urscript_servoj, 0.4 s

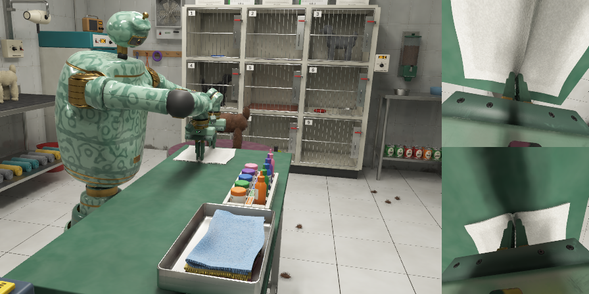R joints 98 3 -98 100 -126 99 -22, 399 62 20, 0 1 -100, -100 0 0, 5. L joints 61 61 -56 130 115 -122 15, 400 262 20, 1 -1 -100, -100 -2 -1, 5. Torso joints 237. Base. Camera 788 -1376 430, -20 95 -24, 98 21 3
servoj([1.7180, 0.0447, -1.7129, 1.7457, -2.1992, 1.7218, -0.3885]) # right
rq_move(244) # right
servoj([1.0560, 1.0584, -0.9722, 2.2607, 2.0042, -2.1277, 0.2536]) # left
rq_move(245) # left
set_torso([0.237])
set_base([0.000, 0.000, 0.0000])

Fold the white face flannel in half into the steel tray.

servoj([1.7959, 0.0442, -1.6666, 1.7593, -2.1374, 1.7803, -0.4120]) # right
rq_move(255) # right
servoj([1.1936, 1.0809, -0.9937, 2.2861, 2.1667, -2.1951, 0.3295]) # left
rq_move(255) # left
